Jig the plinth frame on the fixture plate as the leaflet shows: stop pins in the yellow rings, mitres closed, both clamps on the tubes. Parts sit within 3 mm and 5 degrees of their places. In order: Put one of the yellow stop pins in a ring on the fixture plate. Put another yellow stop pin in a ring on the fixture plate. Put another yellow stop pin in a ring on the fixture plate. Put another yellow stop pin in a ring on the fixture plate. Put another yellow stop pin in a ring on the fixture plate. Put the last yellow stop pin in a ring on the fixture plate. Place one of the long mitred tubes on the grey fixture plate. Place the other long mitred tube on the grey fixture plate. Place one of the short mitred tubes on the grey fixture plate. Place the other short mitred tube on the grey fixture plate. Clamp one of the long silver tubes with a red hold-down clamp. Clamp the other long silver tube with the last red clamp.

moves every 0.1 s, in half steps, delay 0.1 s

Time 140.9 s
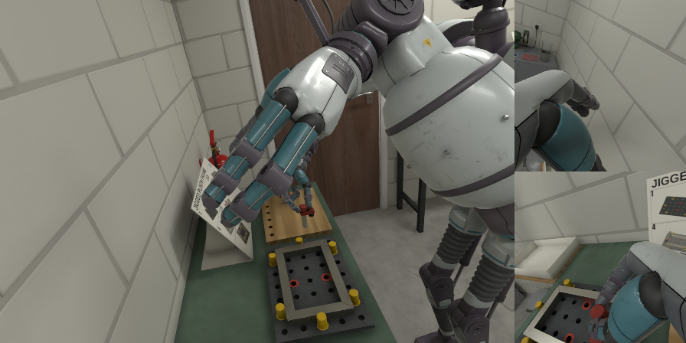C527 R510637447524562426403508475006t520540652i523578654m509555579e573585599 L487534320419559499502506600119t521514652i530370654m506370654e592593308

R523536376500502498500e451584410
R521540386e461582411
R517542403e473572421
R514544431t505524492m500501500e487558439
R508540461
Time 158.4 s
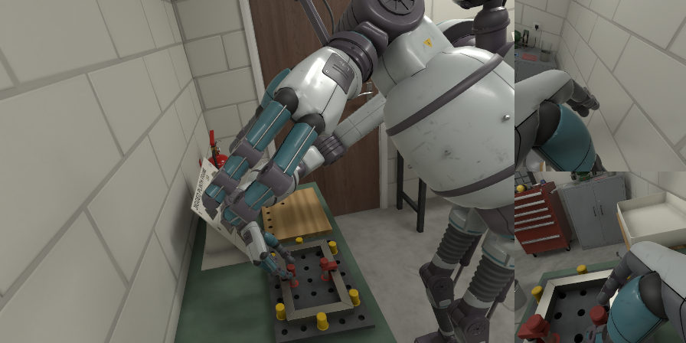C527 R491660410567573485478501403023t521528653i522588654m509555583e546619512 L487534320419559499503506600119t521514652i530370654m506370654e592593308

Rm499500506
Rm500499505
Rm500500502
Rm500500502
R500498500m500500501
R500496500
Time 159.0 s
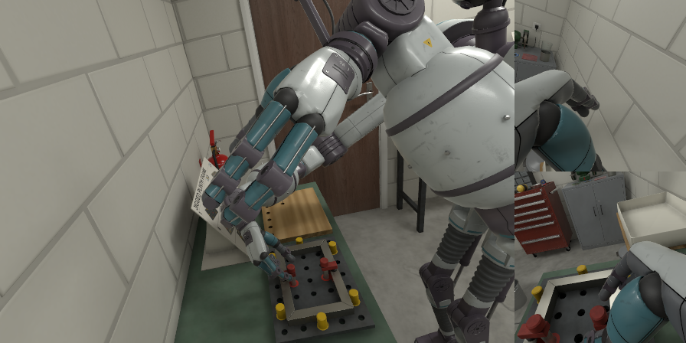C527 R491660410567573485478501403031t521523653i522593655m508555592e546619512 L487534320419559499503506600119t521514652i530370654m506370654e592593308

R498492500
R494482501
R491470503
R493452509
R495436519
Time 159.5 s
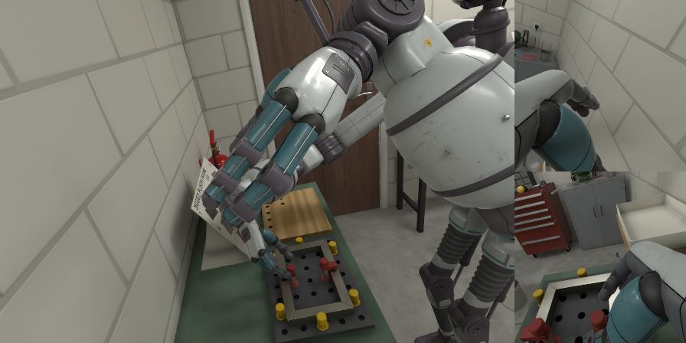C527 R490657411567573485478501403031t521523653i522593655m509555593e545618513 L487534320419559499503506600119t521514652i530370654m506370654e592593308

R503424535e491478547
R512416552e496480566
R522412570e502486579
R528416585e511490589
R534434596e520496596
